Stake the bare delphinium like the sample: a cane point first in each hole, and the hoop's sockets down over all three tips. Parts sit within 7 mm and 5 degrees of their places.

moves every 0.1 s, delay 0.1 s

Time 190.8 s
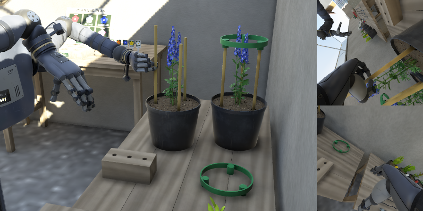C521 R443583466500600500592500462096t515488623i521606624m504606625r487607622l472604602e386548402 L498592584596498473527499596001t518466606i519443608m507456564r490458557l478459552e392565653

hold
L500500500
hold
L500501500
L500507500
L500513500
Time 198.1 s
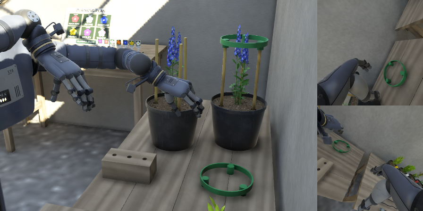C521 R443583466500600500592500461096t515488623i521606624m504606625r487607622l472604602e386548402 L525616515540591513421527555061t515490624i524412625m506415625r490459566l479461560e466592599

L512529486493484507500t500496500i500511500m500505500
L513529486493483507500t500498500i500505500m500504500
L513529487493483507500t500502500i500501500m500500501
L513528487493484507500t500497500i500501500m500503500r500500499l500500499
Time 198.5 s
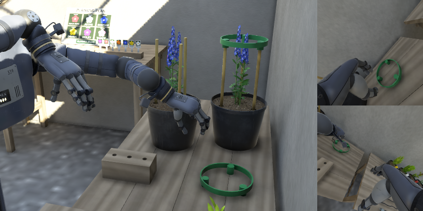C521 R443583466500600500592500461096t515488623i521606624m504606625r487607622l472604602e386548402 L529627510529595512409523534046t515484624i524423626m506423625r490459566l479461560e467597590

L512526488493484506500t500499500i500502500m500501500r500501500l501500500
L510524489493484506500t500497500m500502500r500500499
L510527489493484508500t500499500m500499500r499500500e500507472
L512530488493485510500m500499500e499506469
